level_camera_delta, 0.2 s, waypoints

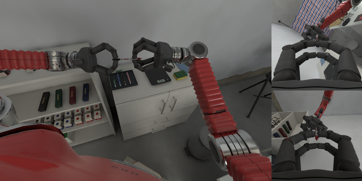R -16 264 384, -100 0 -4, 0 -100 1, 2, tips 18 -9 130, 18 9 131, -18 6 129, -18 -6 129. L -65 274 381, 100 -2 3, 4 87 -50, 2, tips 18 9 131, 18 -9 131, -18 -7 130, -18 7 130. Camera 1488, 0 77 64, 100 0 0

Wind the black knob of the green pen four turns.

R500500500500500500498t500508495i500487492m500491494r500509494 L499495502530499501498t500496498i500506497m500506497r500494497
